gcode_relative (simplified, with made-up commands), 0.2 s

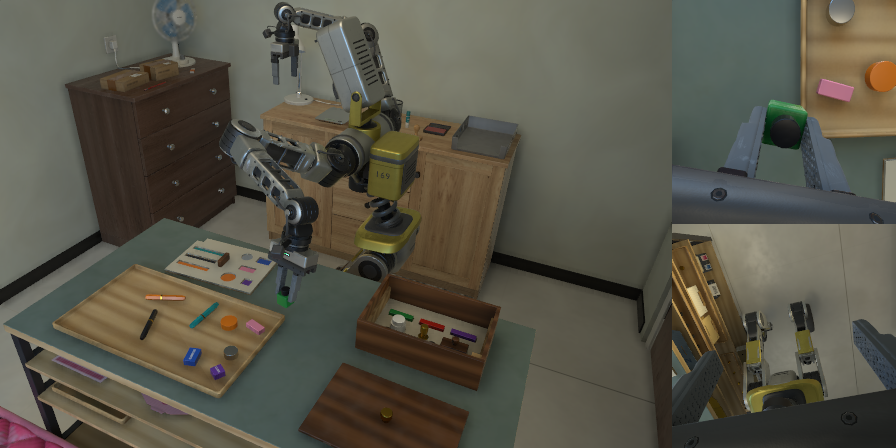R 390 -103 1246, 0 0 -100, 0 -100 0, 110. L -42 625 967, 6 25 -97, 98 -21 0, 30. Base. Camera -554 1466 1747, 36 -78 -51, -90 -44 4

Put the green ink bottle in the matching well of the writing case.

T2 G91 G1 X-44.5 Y-14.7 Z0.0 A0.0 B-0.3 C4.4 S20.9
